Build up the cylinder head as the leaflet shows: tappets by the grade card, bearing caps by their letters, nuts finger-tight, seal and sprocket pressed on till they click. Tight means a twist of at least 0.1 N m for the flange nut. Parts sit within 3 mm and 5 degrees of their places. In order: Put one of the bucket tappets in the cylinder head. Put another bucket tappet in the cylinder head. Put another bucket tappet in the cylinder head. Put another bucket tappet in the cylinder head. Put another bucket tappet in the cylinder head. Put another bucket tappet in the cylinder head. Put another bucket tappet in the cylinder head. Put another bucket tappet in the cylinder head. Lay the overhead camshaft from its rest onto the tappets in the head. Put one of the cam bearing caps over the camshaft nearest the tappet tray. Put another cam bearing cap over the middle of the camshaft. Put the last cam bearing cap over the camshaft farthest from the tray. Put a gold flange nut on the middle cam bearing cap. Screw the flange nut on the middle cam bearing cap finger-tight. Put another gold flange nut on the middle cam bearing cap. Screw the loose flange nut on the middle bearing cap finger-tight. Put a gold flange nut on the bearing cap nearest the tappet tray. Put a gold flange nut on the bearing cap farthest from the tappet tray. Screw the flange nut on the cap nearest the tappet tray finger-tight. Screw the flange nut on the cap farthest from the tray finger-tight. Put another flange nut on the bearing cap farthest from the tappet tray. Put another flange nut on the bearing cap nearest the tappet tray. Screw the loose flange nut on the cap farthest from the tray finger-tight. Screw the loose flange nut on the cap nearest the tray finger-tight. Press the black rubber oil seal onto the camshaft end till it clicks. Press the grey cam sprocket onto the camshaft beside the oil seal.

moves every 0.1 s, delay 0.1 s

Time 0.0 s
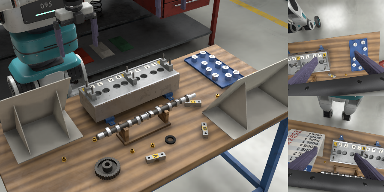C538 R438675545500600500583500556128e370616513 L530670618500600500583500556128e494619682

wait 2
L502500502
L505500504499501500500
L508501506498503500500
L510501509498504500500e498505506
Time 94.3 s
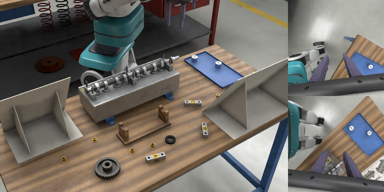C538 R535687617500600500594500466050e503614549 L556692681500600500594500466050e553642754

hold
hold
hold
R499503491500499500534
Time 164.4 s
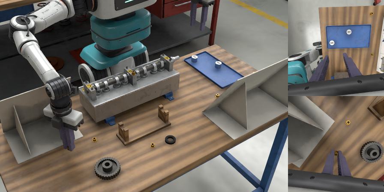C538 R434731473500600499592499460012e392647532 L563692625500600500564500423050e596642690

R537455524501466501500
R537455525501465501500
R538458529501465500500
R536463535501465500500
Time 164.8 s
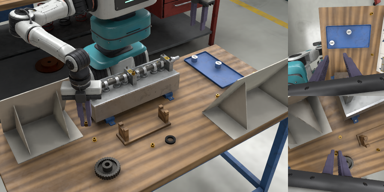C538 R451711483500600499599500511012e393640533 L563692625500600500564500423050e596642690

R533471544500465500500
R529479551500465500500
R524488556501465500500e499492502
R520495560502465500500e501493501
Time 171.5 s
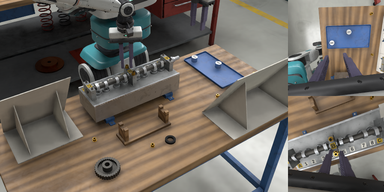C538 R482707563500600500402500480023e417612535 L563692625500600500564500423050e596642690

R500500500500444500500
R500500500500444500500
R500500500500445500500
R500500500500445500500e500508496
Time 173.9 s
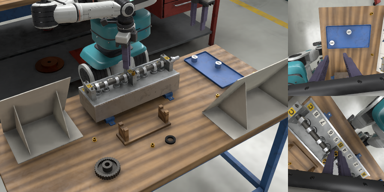C538 R482707563500600500523500597012e416630528 L563692625500600500564500423050e596642690

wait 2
R500500500500517500500
R500500500500535500500
R500500500500546500500e500494502
R500500500500552500500
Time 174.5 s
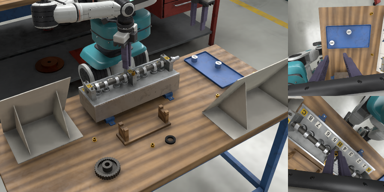C538 R482707563500600500547500588012e416630528 L563692625500600500564500423050e596642690

R500500499500555500500
R500500499500556500500e499493502
R500500499500556500500
R500500499500556500500e500492503
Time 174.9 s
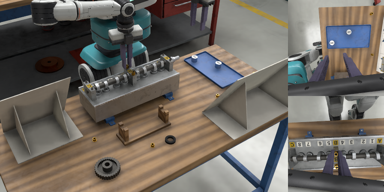C538 R482707563500600500596500527012e416627529 L563692625500600500564500423050e596642690

R499500499500556500500
R499500499500556500500
R499500499500556500500e501491504
R499500499500556500500
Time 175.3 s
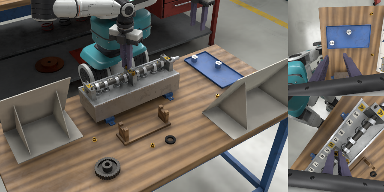C538 R482707563500600500584500446012e416624530 L563692625500600500564500423050e596642690

R499500499500556500500
R499500499500556500500e501491504
R499500500500555500500
R499500500500555501500
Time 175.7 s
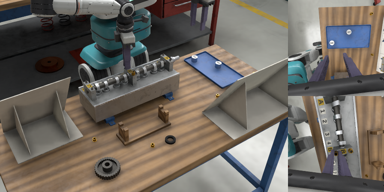C538 R482707563501600500516500401012e416621531 L563692625500600500564500423050e596642690

R499500500500556501500e502489505
R499500500500556500500
R499501500500556500500
R499501500500556500500e503488506
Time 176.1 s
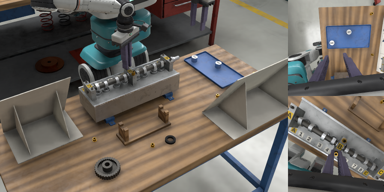C538 R482707563500600500437500422012e417617533 L563692625500600500564500423050e596642690

R499501500500556500500
R499501500500556500500
R499501500500556500500e503488507
R499501500501554500500
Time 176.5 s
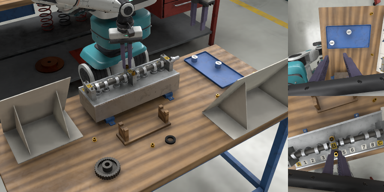C538 R482707563501600500400501495012e417612535 L563692625500600500564500423050e596642690

R499501500501549500500
R499501500500541500511e504489507
R500500500500524501500
hold
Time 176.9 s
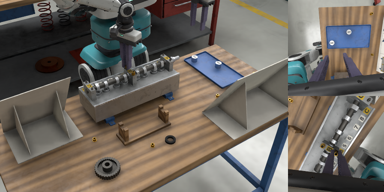C538 R482707563501600500422501563012e418607538 L563692625500600500564500423050e596642690

R500500500500501500500
R500500500500497500500
R500500500500483500500
R501500500500467500500
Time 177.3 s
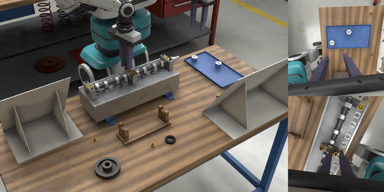C538 R482707563500600500426500567023e419606539 L562692625500600500564500423050e596642690

R500500500500454500500
R500500500500447500500e496511493
R500500499500445500500
R500500500500444500500
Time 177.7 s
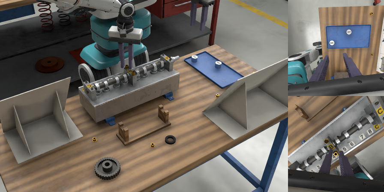C538 R482707563500600500401500510023e418611536 L563692625500600500564500423050e596642690

R501500500500444500500e498510494
R500500500500444500500
R500500500500445500500e498509496
R500500500500445500500
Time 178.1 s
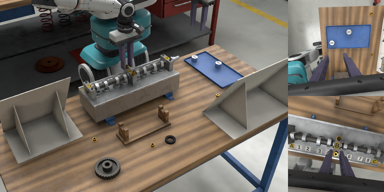C538 R482707563500600500426500433023e417616533 L563692625500600500564500423050e596642690

R500500500500444500500e499508496
R500501500500444500500
R500500500500444500500
R500500500500444500500e498508497
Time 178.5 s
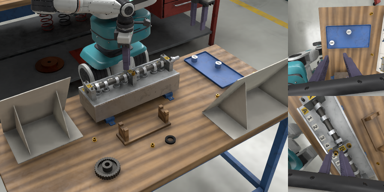C538 R482707563500600500501500400023e417620531 L563692625500600500564500423050e596642690

R500500500500444500500
R500500500500444500500
R500500500500444500500e500506498
R500500500500445501500
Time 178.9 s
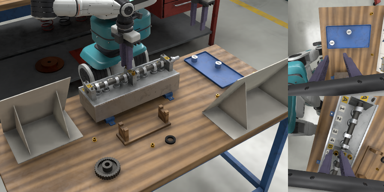C538 R482707563500600500575500434023e416624530 L563692625500600500564500423050e596642690

R500500500500444501500
R500501500500444500500e500507498
R500500500500444500500
R500500500500444500500
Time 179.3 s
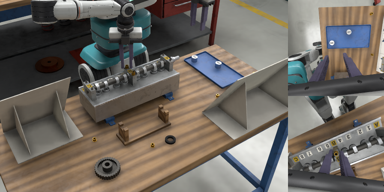C538 R482707563500600500599500512023e416627529 L563692625500600500564500423050e596642690

R500500500500445500500e500506498
R500500500500446500500
R500500500500450500500
R500500500500459500477e501502500
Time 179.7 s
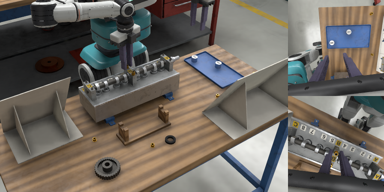C538 R482707563500600500558500581023e416630528 L563692625500600500564500423050e596642690

R500500500499476500500
hold
hold
hold
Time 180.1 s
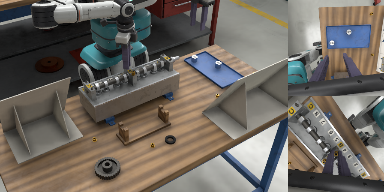C538 R482707563500600500522500598012e416630528 L563692625500600500564500423050e596642690

hold
R500500500500517500500
R500500500500535500500
R500500500500546500500
R500500500500552500500e500493502
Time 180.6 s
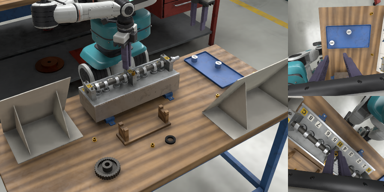C538 R482707563500600500546500589012e416630528 L563692625500600500564500423050e596642690

R500500500501555500500
R500500500501556500500e499493502
R500500500500556500500
R500500500500556500500e500491503
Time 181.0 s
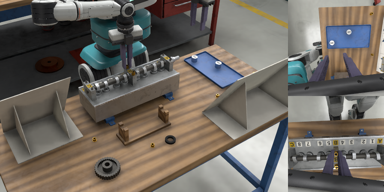C538 R482707563500600500596500528012e416627529 L563692625500600500564500423050e596642690

R499500499500556500500
R499500499500556500500
R499500499500556500500e500493503
R499500500500556500500
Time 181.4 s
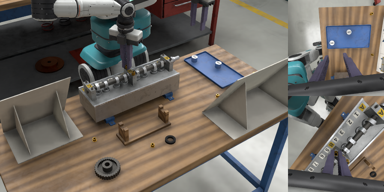C538 R482707563500600500585500447012e416624530 L563692626500600500564500423050e596642690

R499500500500556500500
R499500500500555500500e500491504
R499500500500555500500
R499500500500556500500
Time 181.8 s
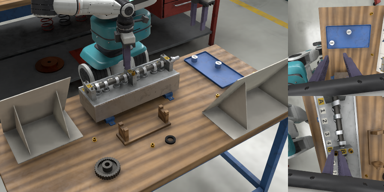C538 R482707563500600500517500401012e416621531 L563692625500600500564500423050e596642690

R499500500500556500500e501490504
R499500500500556500500
R499500500500556500500
R499500500500556500500e502489506
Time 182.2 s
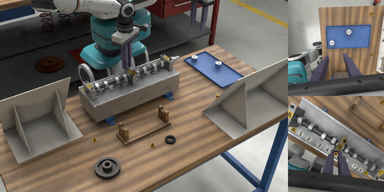C538 R482707563500600500438500422012e417617533 L563692625500600500564500423050e596642690

R499500500500556500500
R499500500500556500500
R499500500500555500500e503487508
R499500500500554500500
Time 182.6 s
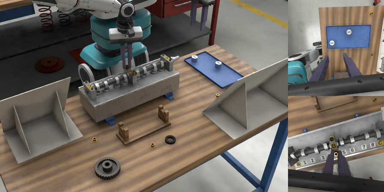C538 R482707563500600500400500495012e417613535 L563692625500600500564500423050e596642690

R499500500500550500500
R499500500500541500511
R499500500500524500500
hold
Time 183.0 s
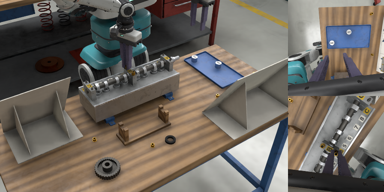C538 R482707563500600500422500562012e418608538 L563692625500600500564500423050e596642690

hold
hold
R501500500
R501500500500497500500
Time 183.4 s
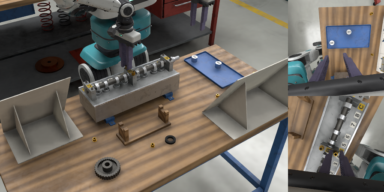C538 R481707563500600500427500568023e418607538 L562692625500600500564500423050e596642690

R500500500500483500500
R500500500500467500500e498506496
R500500500500455500500
R500500500500448500500
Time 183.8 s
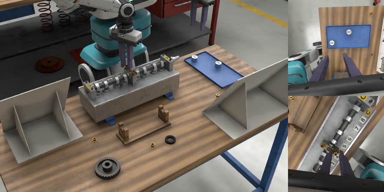C538 R482707563500600500412500547023e418609537 L563692625500600500564500423050e596642690

R500500500500445500500e498511494
R500501500500444500500
R501500500500444500500
R500500499500444500500e499509496
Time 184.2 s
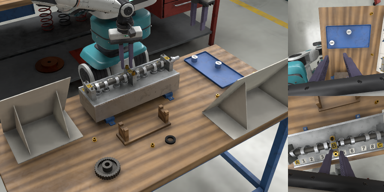C538 R482707563500600500405500469023e417614534 L563692625500600500564500423050e596642690

R500500499500444500500
R500500500500444500500
R500500500500444500500
R500500500500444500500e500507497
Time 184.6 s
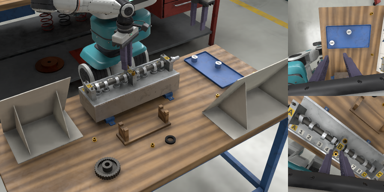C538 R482707563500600500460500408023e417619532 L563692625500600500564500423050e596642690

R500500500500444500500
R500500500500444500500
R500501500500445500500e500507497
R500500500500445500500
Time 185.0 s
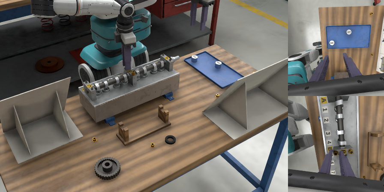C538 R482707563500600500542500409023e416623530 L563692625500600500564500423050e596642690

R500500501500444500500
R500500500500444500500e500506498
R500500500500444500500
R500500500500444500500
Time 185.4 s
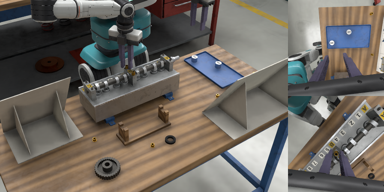C538 R482707563500600500596500471023e416625529 L563692625500600500564500423050e596642690

R500500500500444500500e501505499
R500500500499444500500
R500500500499444500500
R500500500500446500500
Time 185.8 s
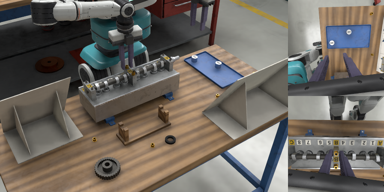C538 R482707563500600500585500552023e416628528 L563692625500600500564500423050e596642690

R500500500500451501500e501504498
R500500500500459500477
R500500500500476500500
hold
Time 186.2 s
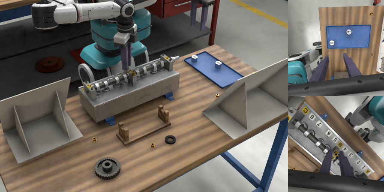C538 R482707563500600500529500596023e416631527 L563692625500600500564500423050e596642690

hold
R500500500499500500500
hold
hold
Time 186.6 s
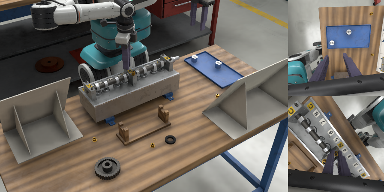C538 R482707563500600500522500598012e416631527 L563692625500600500564500423050e596642690

hold
R500500500500517500500
R500500500500535500500e500494502
R500500499500546500500
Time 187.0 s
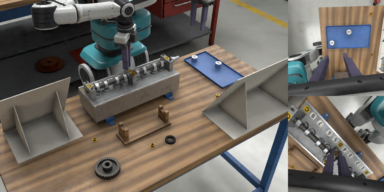C538 R482707563500600500539500592012e416631527 L563692625500600500564500423050e596642690

R500500499500552500500
R500500499500555500500e501493502
R500500499500556500500
R500500499500556500500e499492502
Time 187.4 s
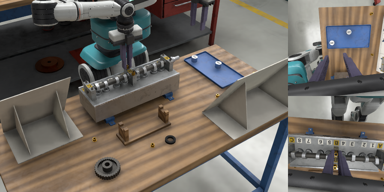C538 R482707563500600500592500538012e416628528 L563692625500600500564500423050e596642690

R500500499500556500500
R500500499500556500500
R499500499500556500500e498492503
R499500499500556499500
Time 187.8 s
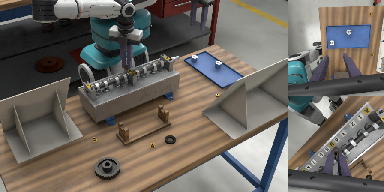C538 R482707563500600500590500457012e417626529 L563692625500600500564500423050e596642690

R499500499500556500500
R499500499500556500500e500491503
R499500499500556500500
R499500499500556500500
